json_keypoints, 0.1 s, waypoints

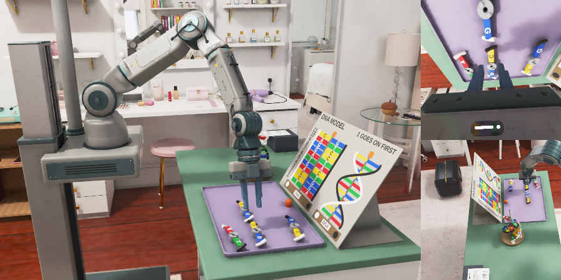R 491 -350 832, 2 -30 -95, 100 3 1, 26. Base. Camera 259 -1268 1319, 12 95 -30, 99 -13 -2
{"arm": {"points": [488.5, -314.2, 946.3, 467.8, -351.1, 831.7, 513.7, -349.5, 832.1]}, "base": [0.0, 0.0, 0.000]}

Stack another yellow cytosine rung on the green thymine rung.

{"arm": {"points": [494.1, -331.2, 942.0, 471.9, -367.3, 827.4, 517.9, -367.4, 827.7]}, "base": [-0.1, 0.0, 0.000]}
